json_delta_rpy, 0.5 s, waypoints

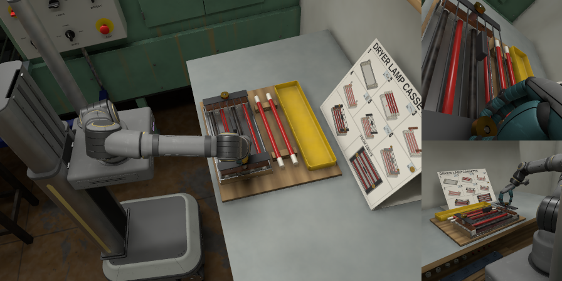R 488 -164 99, 0 -1 -100, 47 88 -1, 21, tips 15 21 105, 20 55 105, 6 56 105. Base. Camera 460 -816 1009, -6 63 -78, 99 -8 -13

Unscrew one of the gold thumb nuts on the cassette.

{"arm": {"position": {"x": 1.3, "y": 0.4, "z": -0.4}, "rotation": {"roll": 1.0, "pitch": -0.3, "yaw": 36.9}, "grip": 0.28, "thumb": {"thumb_x": 0.0, "thumb_y": -1.2, "thumb_z": -0.1}, "index": {"index_x": -0.7, "index_y": 1.0, "index_z": 0.2}, "middle": {"middle_x": 0.1, "middle_y": 1.6, "middle_z": 0.2}}, "base": {"forward": 0.3, "left": -0.2, "turn_left": 0.0}}
